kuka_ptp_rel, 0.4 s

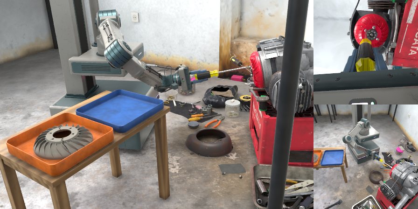R joints 66 96 39 124 -62 -77 34, 556 -53 394, 97 13 18, 19 -9 -98, 31. Torso joints 96. Base. Camera 746 -1589 952, -25 87 -42, 97 25 -6

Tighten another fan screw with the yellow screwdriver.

PTP_REL {A1 4.38, A2 3.41, A3 2.98, A4 0.19, A5 -1.89, A6 5.48, A7 25.94}
GRIP(21.1)
